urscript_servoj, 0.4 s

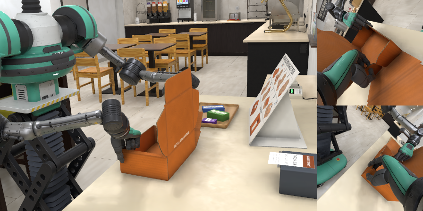R joints 32 33 -34 89 84 -89 -74, 413 -122 50, -6 8 -99, -26 96 9, 15, tips 17 44 121, 24 86 129, 6 62 125, -10 42 57, -22 41 52. L joints 37 30 -37 78 82 -73 -82, 509 115 40, 20 -12 -97, 13 99 -10, 0, tips 20 -36 106, 19 -50 107, 7 -45 62, -10 -43 56, -22 -42 50. Torso joints 355. Base. Camera 943 -921 495, -43 86 -28, 90 43 -5
servoj([0.5553, 0.5785, -0.5918, 1.5477, 1.4731, -1.5596, -1.2988]) # right
rq_move(214) # right
set_thumb([0.017, 0.044, 0.121]) # right
set_index([0.024, 0.086, 0.129]) # right
set_middle([0.006, 0.062, 0.125]) # right
set_ring([-0.010, 0.042, 0.057]) # right
set_little([-0.022, 0.041, 0.052]) # right
servoj([0.6533, 0.5312, -0.6405, 1.3658, 1.4263, -1.2683, -1.4264]) # left
rq_move(255) # left
set_thumb([0.020, -0.036, 0.106]) # left
set_index([0.019, -0.050, 0.107]) # left
set_middle([0.007, -0.045, 0.062]) # left
set_ring([-0.010, -0.043, 0.056]) # left
set_little([-0.022, -0.042, 0.050]) # left
set_torso([0.355])
set_base([0.000, 0.000, 0.0000])

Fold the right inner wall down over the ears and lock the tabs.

servoj([0.5418, 0.5737, -0.5651, 1.5175, 1.5170, -1.5570, -1.3306]) # right
rq_move(253) # right
set_thumb([0.018, 0.067, 0.109]) # right
set_index([0.022, 0.085, 0.129]) # right
set_middle([0.005, 0.041, 0.115]) # right
set_ring([-0.011, 0.043, 0.056]) # right
set_little([-0.021, 0.041, 0.052]) # right
servoj([0.6509, 0.5226, -0.6465, 1.3457, 1.4263, -1.2663, -1.4448]) # left
set_thumb([0.019, -0.055, 0.096]) # left
set_index([0.023, -0.033, 0.092]) # left
set_ring([-0.010, -0.042, 0.056]) # left
set_little([-0.022, -0.042, 0.051]) # left
set_base([0.000, 0.000, -0.0001])
